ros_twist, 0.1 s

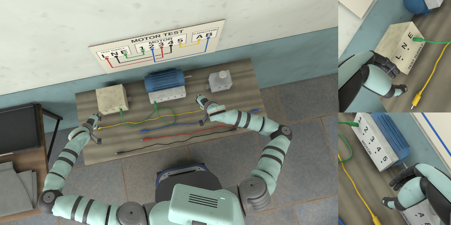R 493 -149 111, 0 0 -100, 96 29 0, 26, tips 13 20 104, 18 58 105, 4 59 106. L 506 373 104, 0 0 -100, -93 36 0, 25, tips 13 -21 104, 18 -59 105, 4 -58 105. Base. Camera 196 33 1485, 21 -1 -98, -20 -98 -3

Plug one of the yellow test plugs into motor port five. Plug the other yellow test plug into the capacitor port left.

right_twist: {linear: {x: -0.016, y: -0.105, z: -0.026}, angular: {x: -0.03, y: 0.00, z: -0.71}}
right_gripper: {position: 0.026}
right_thumb: {thumb_x: 0.000, thumb_y: 0.000, thumb_z: 0.000}
right_index: {index_x: 0.000, index_y: 0.000, index_z: 0.000}
right_middle: {middle_x: 0.000, middle_y: 0.000, middle_z: 0.000}
left_twist: {linear: {x: -0.010, y: 0.045, z: -0.040}, angular: {x: 0.00, y: 0.00, z: 0.65}}
left_gripper: {position: 0.025}
left_thumb: {thumb_x: 0.000, thumb_y: 0.000, thumb_z: 0.000}
left_index: {index_x: 0.000, index_y: 0.000, index_z: 0.000}
left_middle: {middle_x: 0.000, middle_y: 0.000, middle_z: 0.000}
cmd_vel: {linear: {x: 0.000, y: 0.000}, angular: {z: 0.00}}
